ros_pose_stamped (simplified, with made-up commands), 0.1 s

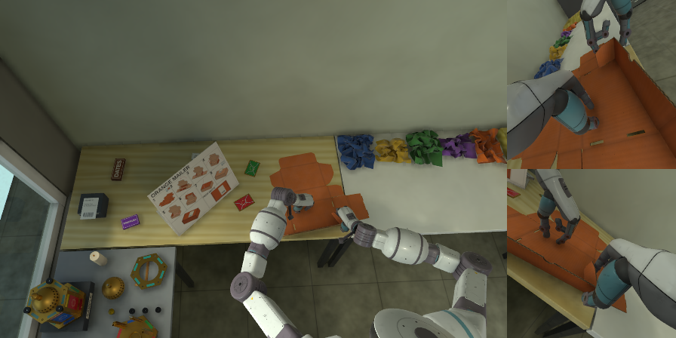R 660 -127 862, 13 0 -99, 99 0 13, 32, tips 21 22 153, 22 93 155, 9 55 93. L 774 33 823, 0 -1 -100, -16 99 -1, 10, tips 21 -37 153, 23 -79 155, 8 -55 93. Base. Camera 130 401 2578, 47 -8 -88, -20 -98 -1
right_pose: {position: {x: 0.6603, y: -0.1267, z: 0.8623}, orientation: {x: 0.706, y: 0.705, z: 0.047, w: 0.049}}
right_gripper: {position: 0.0319}
right_thumb: {thumb_x: 0.0211, thumb_y: 0.0216, thumb_z: 0.1531}
right_index: {index_x: 0.0216, index_y: 0.0931, index_z: 0.1546}
right_middle: {middle_x: 0.0087, middle_y: 0.0546, middle_z: 0.0931}
left_pose: {position: {x: 0.7735, y: 0.0332, z: 0.8235}, orientation: {x: -0.082, y: 0.997, z: -0.003, w: 0.001}}
left_gripper: {position: 0.0099}
left_thumb: {thumb_x: 0.0214, thumb_y: -0.0367, thumb_z: 0.1530}
left_index: {index_x: 0.0232, index_y: -0.0792, index_z: 0.1546}
left_middle: {middle_x: 0.0084, middle_y: -0.0548, middle_z: 0.0926}
base: {forward: 0.0000, left: 0.0000, turn_left: 0.000}

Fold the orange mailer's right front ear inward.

right_pose: {position: {x: 0.6655, y: -0.1229, z: 0.8600}, orientation: {x: 0.705, y: 0.707, z: 0.038, w: 0.035}}
right_gripper: {position: 0.0285}
right_thumb: {thumb_x: 0.0212, thumb_y: 0.0246, thumb_z: 0.1531}
right_index: {index_x: 0.0222, index_y: 0.0909, index_z: 0.1547}
right_middle: {middle_x: 0.0080, middle_y: 0.0546, middle_z: 0.0928}
left_pose: {position: {x: 0.7724, y: 0.0346, z: 0.8106}, orientation: {x: -0.081, y: 0.997, z: 0.004, w: -0.001}}
left_gripper: {position: 0.0158}
left_thumb: {thumb_x: 0.0204, thumb_y: -0.0343, thumb_z: 0.1534}
left_index: {index_x: 0.0222, index_y: -0.0868, index_z: 0.1565}
left_middle: {middle_x: 0.0084, middle_y: -0.0540, middle_z: 0.0925}
base: {forward: 0.0000, left: -0.0001, turn_left: 0.000}
